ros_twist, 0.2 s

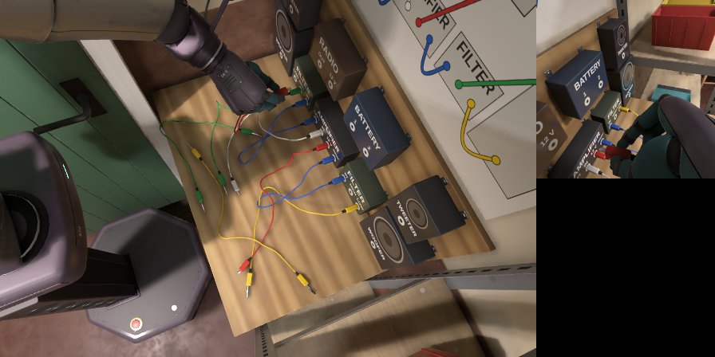R 575 76 328, 64 4 -76, 6 -100 -1, 2, tips 16 34 124, 16 57 126, 7 45 63, -10 43 55, -22 42 50. Base. Camera 404 -233 892, 15 27 -95, 92 -38 4

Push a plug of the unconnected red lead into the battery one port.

twist: {linear: {x: 0.018, y: -0.161, z: -0.059}, angular: {x: 0.00, y: 0.00, z: -0.14}}
gripper: {position: 0.000}
thumb: {thumb_x: 0.000, thumb_y: 0.000, thumb_z: 0.000}
index: {index_x: 0.000, index_y: 0.000, index_z: 0.000}
middle: {middle_x: 0.000, middle_y: 0.000, middle_z: 0.000}
ring: {ring_x: 0.000, ring_y: 0.000, ring_z: 0.000}
little: {little_x: 0.000, little_y: 0.000, little_z: 0.000}
cmd_vel: {linear: {x: 0.000, y: 0.000}, angular: {z: 0.00}}
